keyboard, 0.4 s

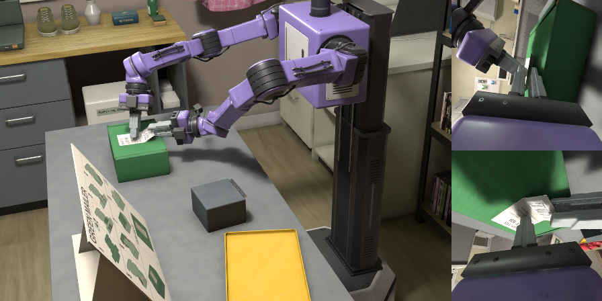R -321 825 1684, -9 88 -47, 98 0 -18, 0. L -265 823 1702, -97 13 18, 14 99 4, 13. Base. Camera 923, -2 47 88, 100 5 0

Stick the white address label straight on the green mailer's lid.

L> d29 r4 w8
